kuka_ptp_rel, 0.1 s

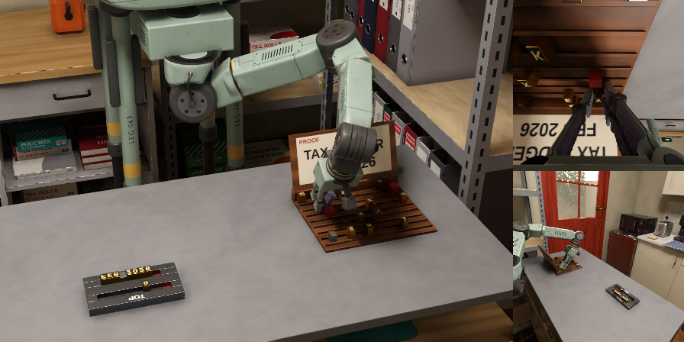R joints -69 112 97 98 55 111 -25, 580 181 37, -55 2 -84, -4 -100 0, 18. Torso joints 597. Base. Camera 1943 -467 998, -81 29 -51, 34 94 0

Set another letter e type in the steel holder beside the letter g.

PTP_REL {A1 0.02, A2 0.69, A3 -0.57, A4 -0.28, A5 -0.94, A6 0.81, A7 -0.05}
GRIP(22.6)
